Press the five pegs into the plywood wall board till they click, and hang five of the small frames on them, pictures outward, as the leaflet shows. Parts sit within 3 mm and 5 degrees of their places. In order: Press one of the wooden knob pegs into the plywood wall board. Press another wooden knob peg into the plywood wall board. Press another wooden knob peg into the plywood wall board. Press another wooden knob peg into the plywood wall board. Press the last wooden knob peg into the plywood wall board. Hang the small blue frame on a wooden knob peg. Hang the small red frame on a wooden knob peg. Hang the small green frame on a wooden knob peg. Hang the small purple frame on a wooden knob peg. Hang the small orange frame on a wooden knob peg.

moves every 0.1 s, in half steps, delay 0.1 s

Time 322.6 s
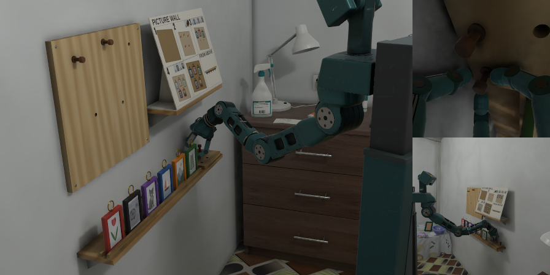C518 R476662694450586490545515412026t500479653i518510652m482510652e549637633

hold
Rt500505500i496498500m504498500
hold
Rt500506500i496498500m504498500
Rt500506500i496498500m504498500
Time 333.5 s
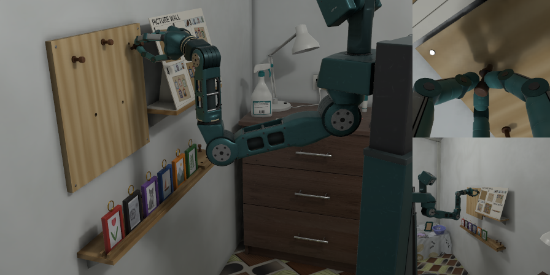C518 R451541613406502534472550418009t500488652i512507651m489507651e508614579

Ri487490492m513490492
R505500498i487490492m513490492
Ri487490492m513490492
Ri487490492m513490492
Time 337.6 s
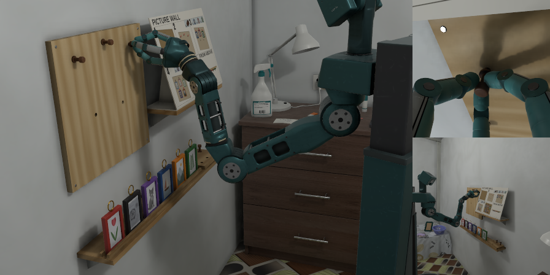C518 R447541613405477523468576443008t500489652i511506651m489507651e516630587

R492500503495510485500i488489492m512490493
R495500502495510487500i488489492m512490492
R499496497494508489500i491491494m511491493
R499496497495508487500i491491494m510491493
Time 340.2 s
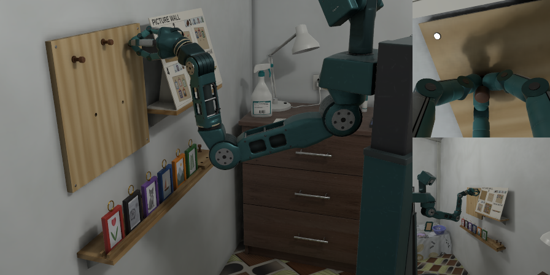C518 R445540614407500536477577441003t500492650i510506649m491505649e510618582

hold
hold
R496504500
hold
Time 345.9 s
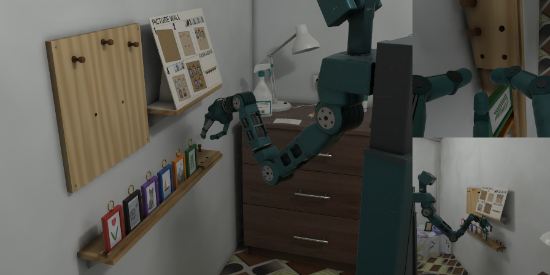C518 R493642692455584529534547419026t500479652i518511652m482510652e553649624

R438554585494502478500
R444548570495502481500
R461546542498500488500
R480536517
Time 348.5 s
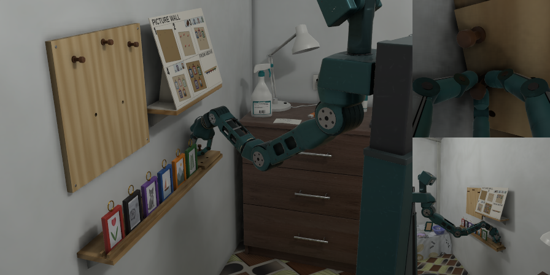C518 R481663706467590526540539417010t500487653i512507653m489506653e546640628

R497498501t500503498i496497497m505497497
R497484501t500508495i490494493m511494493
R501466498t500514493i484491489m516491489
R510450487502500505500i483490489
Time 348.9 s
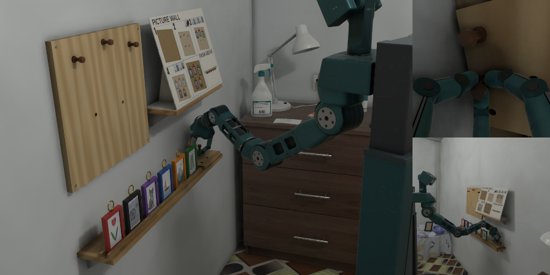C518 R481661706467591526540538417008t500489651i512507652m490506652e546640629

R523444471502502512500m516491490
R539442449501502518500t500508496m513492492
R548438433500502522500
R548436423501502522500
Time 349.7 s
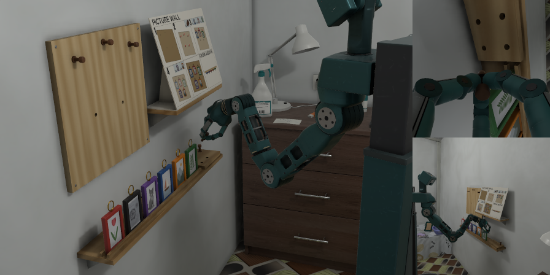C518 R494636679445578530525550417004t500490651i510506651m492505651e554654619

R496454396500502520500
R483460395500502520500
R475462394500502520500
R471466394500502522500
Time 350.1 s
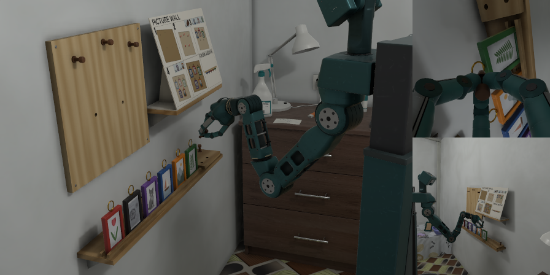C518 R492627658435569532516553417004t500490651i510506651m492505651e550658609

R466468396500500522500
R463470398500500522500
R459470398500500522500t500506497i487493492m511495494
R458468400500500522500t500504498i489494494m509496495
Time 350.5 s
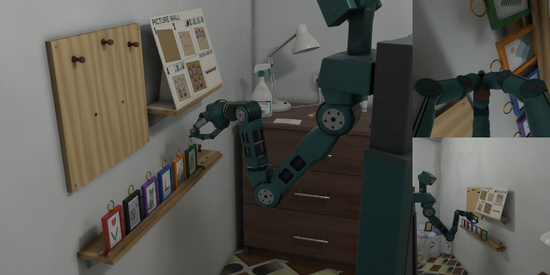C518 R483619634424556533505555417004t500490651i510506651m492505651e545660596

R454466403500500522500m509497495
R454464404501500522500m509497495
R453464406501500522500m509497496
R451462405501500522500m510497495
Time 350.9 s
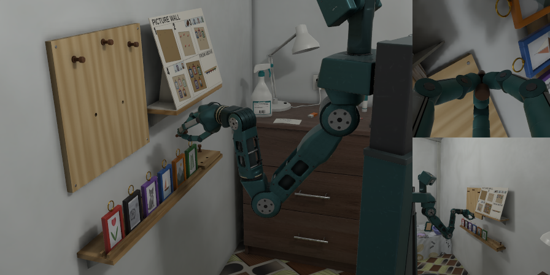C518 R475613617417545533498556417004t500490651i510506651m492505651e540660581

R450460407500500522500m510497495
R448460407500500522500m510497495
R449458409501500522500m510497495
R446456412501500522500m510497495
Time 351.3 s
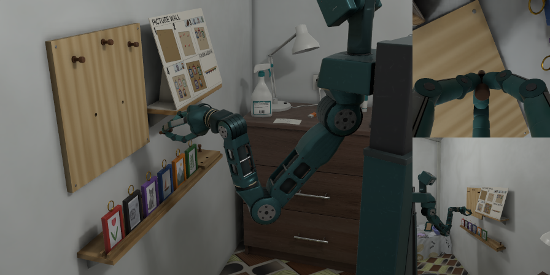C518 R464604598411532534489555417004t500490651i510506651m492505651e537657567

R445454414501500522500m510497495
R442454417501500522500m510497495
R442452417501500522500m510497495
R439452418501500522500m510497495
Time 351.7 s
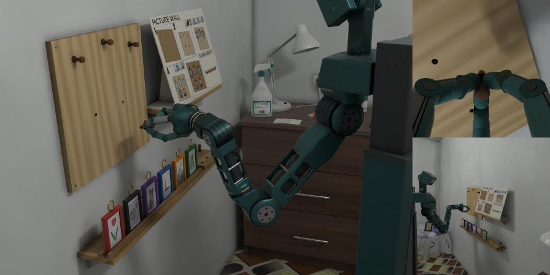C518 R452594581408518534480554418004t500490651i510506651m492505651e533651556

R438452420501500522500i489494493m510497495
R436454425500498522500m510497495
R436456436500498520500m510497495
R441470464501498513500t500505498i488494493m511497495
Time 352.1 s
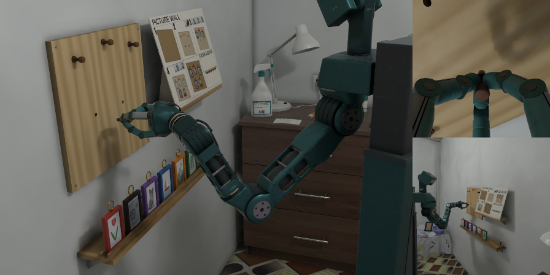C518 R439584565406504534472551418004t500490651i510506651m491505651e527642548

R451486492m511497495
R471496507t500507497i486493492m513496493
R489498506m512496493
R499500502500500500500m512496493
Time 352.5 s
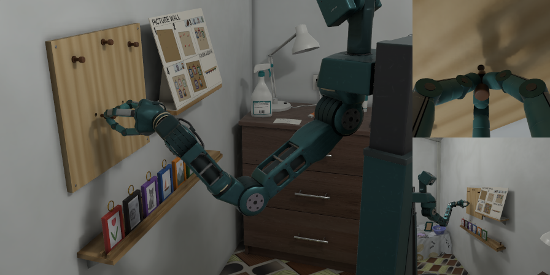C518 R432582564406501534471550418004t500490651i510506651m492505651e524638548

Rm512496493
Rm512496494
Rm512496494
R492500503m512496494
R485500505m513496493
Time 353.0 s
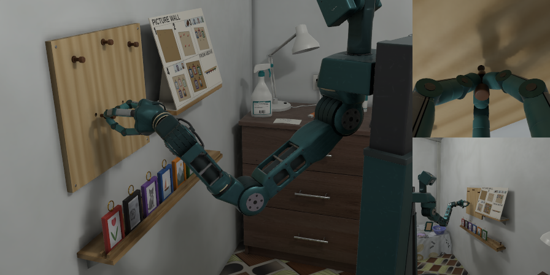C518 R432582565406501534471550418004t500490651i510506651m492505651e524638548

R482498506m513496493
R484498506m513496493
R484498506i486493491m513496493
R487500505m513496493
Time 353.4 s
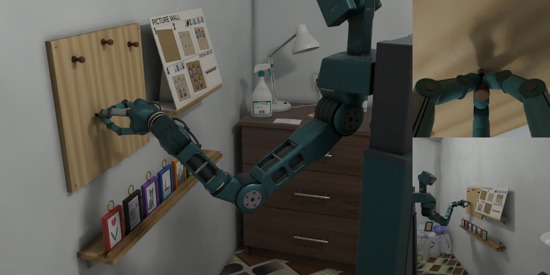C518 R428582566406501534471550418004t500490651i510506651m492505651e522636549

R492500503m513497493
Rt501507496i486492491m513496493
Rt501508496i484492490m515495492
Rt501508496m515495492
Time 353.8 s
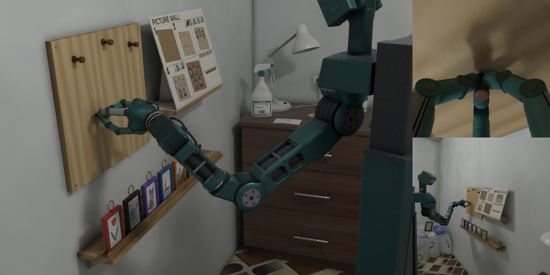C518 R428582566406501534471550418003t500490651i509505651m492505651e522635549

R497502503t501508496m515495492
R492502503t501508496i485492490m515496492
R490502504t501508496i485492490m515496492
R482502507t501508496i485492490m515496492
R476502510t501508496m515496492
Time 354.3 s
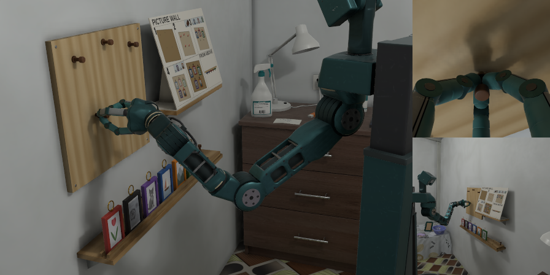C518 R427582566406501534471550418003t500490651i509505651m492505651e521635549

R476502511t501508496i485492491m515496492
R473502512t501508496i485492491m515496492
R476502510t501508496i485492491m515496492
Rt500509495i486492492m513492492
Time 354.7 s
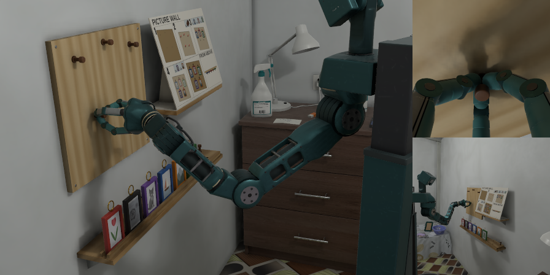C518 R425582567406501534471550418003t500490651i510506650m492505651e520634550

R487502505
R495502502
R502502501
R507502499
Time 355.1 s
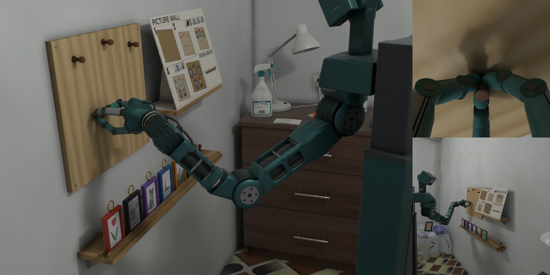C518 R425582567406501534471550418003t500491651i510506651m492505651e521634550

R507502499
hold
hold
Rt500505498i493496496m507496496
Rt500501500i499500500m501500500
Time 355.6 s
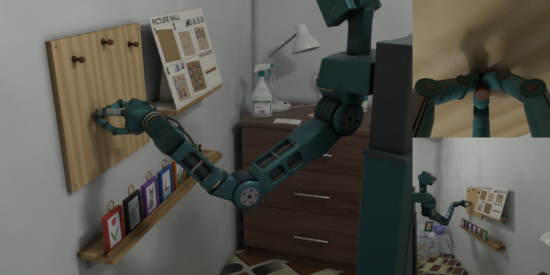C518 R426582567406501534471550418004t500490651i510506651m492505651e521634550

Rt500499500i501500500m499500500
Rt500499500i501501500m499501500
Rt500498499i502501499m499501499
Rt500498499i502501499m498501499
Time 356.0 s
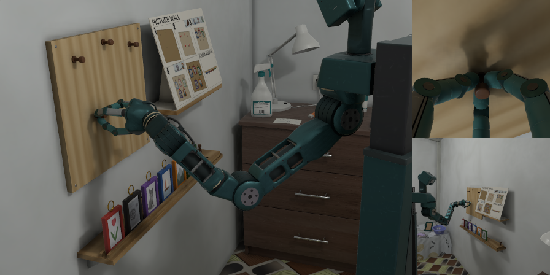C518 R426582567406501534471550418008t500488652i511507652m490506652e521635550

Rt500492500i506504500m492504500
Rt500492501i506504501m492505501
Rm494503501
hold
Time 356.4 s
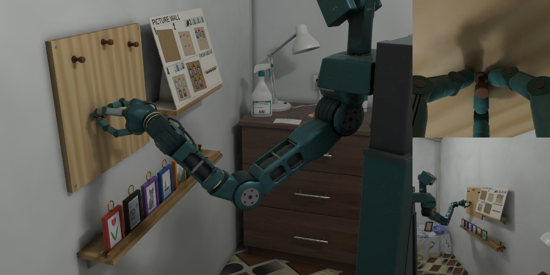C518 R426582567406501534471550418024t500480652i517510652m482510652e521635549

R512500497
R533500488
R555508493499500497500
R568522514499502491500
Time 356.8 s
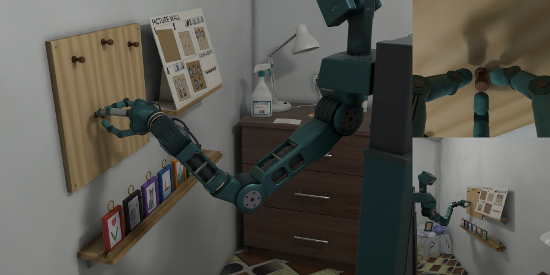C518 R432583565406502534472550418025t500479652i518510652m482510652e524638548

R574536540500502485500
R574544562500500480500
R571550573498500480500
R568552576499502478500
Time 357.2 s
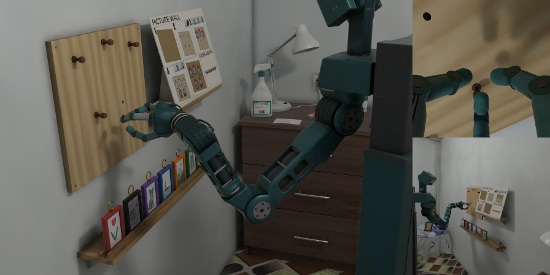C518 R447592576407513534478553418025t500479652i518510652m482510652e531649554

R566550576500502478500
R564550579500502478500
R560550584499500478500
R557548587499500478500
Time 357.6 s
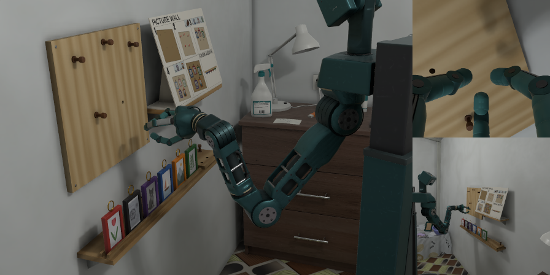C518 R460602592410527534486555418025t500479652i518510652m482510652e537656564

R556546589499502478500
R553544590499502478500
R550542593499502478500
R549542595499502478500
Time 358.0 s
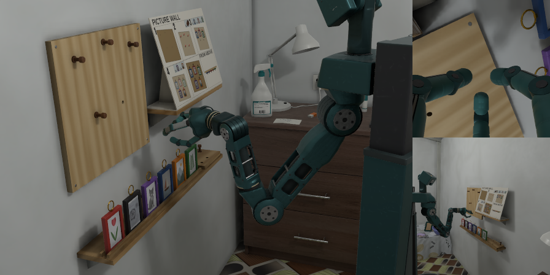C518 R471612611416541535494556418025t500479652i518510652m482510652e541660576

R548540598499502478500
R545538599500502478500
R542536600501502477500
R539534599501502477500
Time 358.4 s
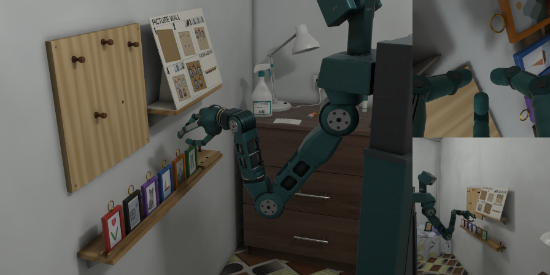C518 R481620631424554535502557418025t500479652i518510652m482510652e545662589

R535532602499500478500
R534530604499500478500
R533530607500502478500
R531530606500502478500
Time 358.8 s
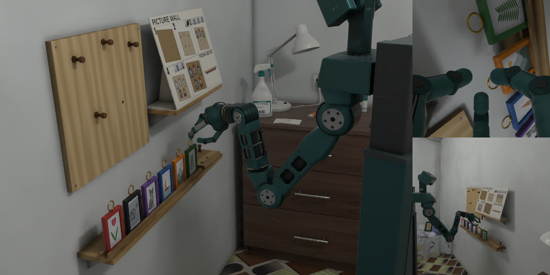C518 R488627652434566535511555417025t500479652i518510652m482510652e549660603

R529530606500500480500
R527532607498500480500
R522534607498500480500
R514536606500500480500
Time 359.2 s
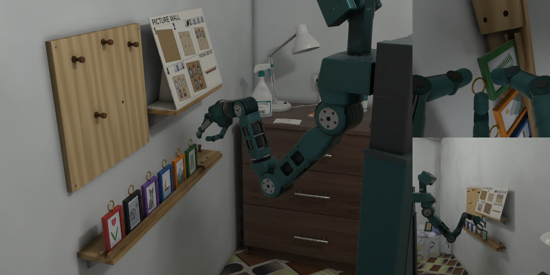C518 R493634674444576534519552417025t500479652i518510652m482510652e553656615

R507538607500500480500
R499542606500500480500
R489542604500500478500
R480542604500500478500
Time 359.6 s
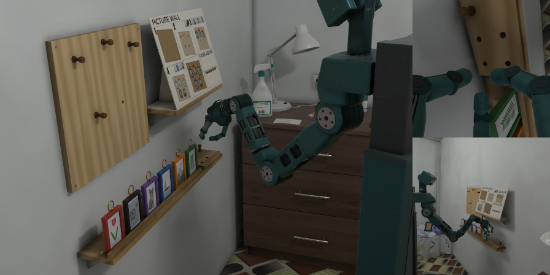C518 R493644698457584533528547416025t500479652i518510652m482510652e553649624

R472538601499500476500
R467536599499500476500
R468534582500500480500
R476540553501502487500
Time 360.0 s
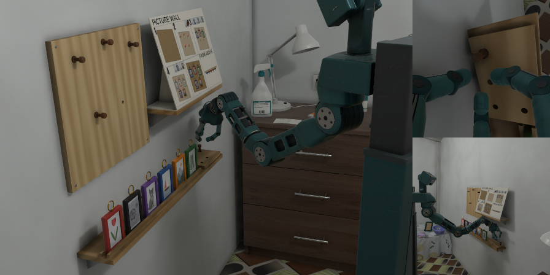C518 R489651716470590531535541415025t500479652i518510652m482510652e547634634

R485536524
R491520505503500499500
hold
hold
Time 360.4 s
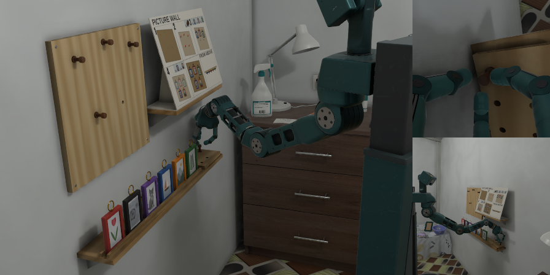C518 R487656719472591532535540416025t500479652i518510652m482510652e546632635

hold
hold
R498500499
hold
R498500499
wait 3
R500508500
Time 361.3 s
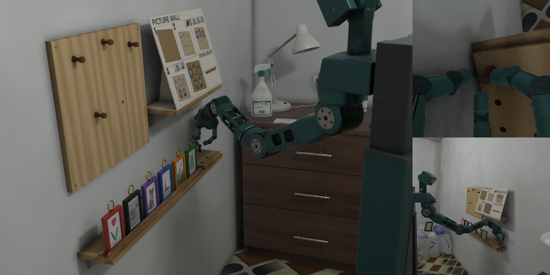C518 R487656719472591532535540416025t500479652i518510652m482510652e546632635

R498518499
R497526501
R497526501
R497524501
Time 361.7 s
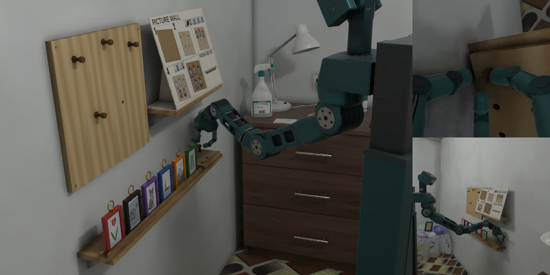C518 R486660719472591532535540416025t500479652i518510652m482510652e546633634

R498522499
R500514500
R500506500
hold
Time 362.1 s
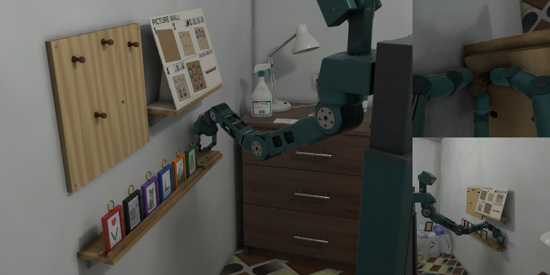C518 R486663719472591532535541416025t500479652i518510652m482510652e546634634

hold
R500502500t500502500i498499500m502499500
R500504500t500504500i497498500m504498500
hold
R500504500t500504500i497498500m504498500
Rt500504500i497498500m504498500
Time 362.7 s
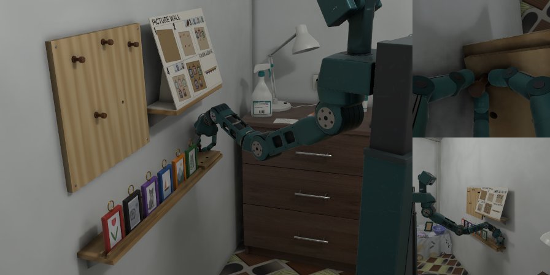C518 R486663719472591532535541416018t500483652i515509652m485509652e546634634

Rt500504500m504498500
Rt500504500i497498501m504498500
Rt500504500m504498500
Rt500499500i497498501m501500500
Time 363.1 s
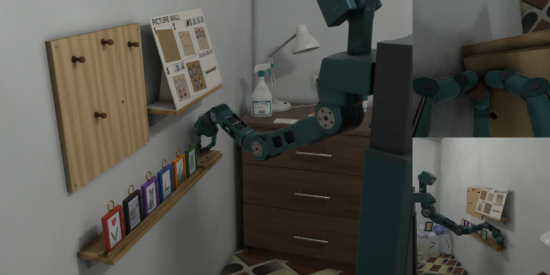C518 R486664719472591532535540416010t500487652i512507652m489507653e546634634

Ri496497500
R497492501i495497499
R497476501t500501499i498499499m502499499
R502458490501500503500t500507497i493496495m509495495
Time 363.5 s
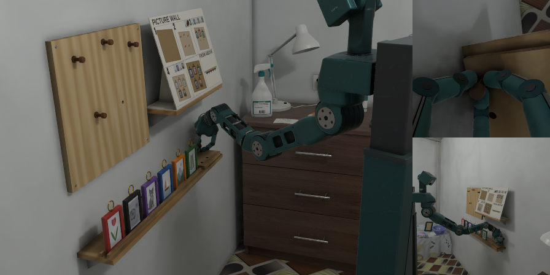C518 R486662719472591532535540415011t500485653i511506654m488507653e546633634

R511450470501500509500t500512495i486492491m515492492
R520452443500500515500t500514493i483490489m517490489
R530452419502502520500i485491491m515491491
R533450406501502522500
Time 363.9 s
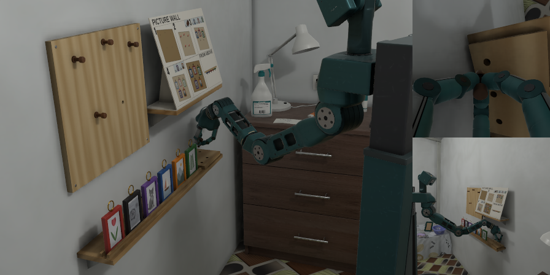C518 R488653711466588532532543416003t500489651i508505651m492505651e550642629

R534448399501502524500t500511495i486492491
R528448399501502524500
R520450396501502524500
R511452396501500524500
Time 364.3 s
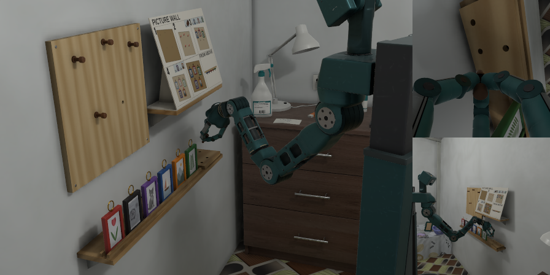C518 R494642691452580535522550416003t500489652i508505651m492505652e554654619

R504454393501500524500
R493456393501500524500
R485460392501500524500
R476462392501500524500
